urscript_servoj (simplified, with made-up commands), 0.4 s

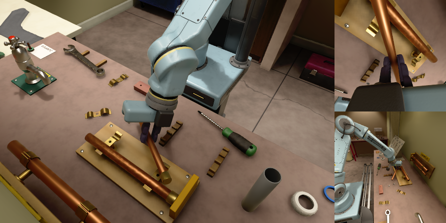R joints 119 -33 131 113 30 32 -72, 541 190 84, 38 0 -93, 75 -60 30, 14. Torso joints 450. Camera 783 394 530, -55 -37 -75, -59 81 3
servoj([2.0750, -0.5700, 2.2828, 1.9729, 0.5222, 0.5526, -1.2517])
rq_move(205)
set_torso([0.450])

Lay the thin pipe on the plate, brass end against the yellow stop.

servoj([2.1102, -0.5826, 2.2868, 1.9474, 0.5311, 0.5616, -1.5803])
rq_move(229)
set_torso([0.449])
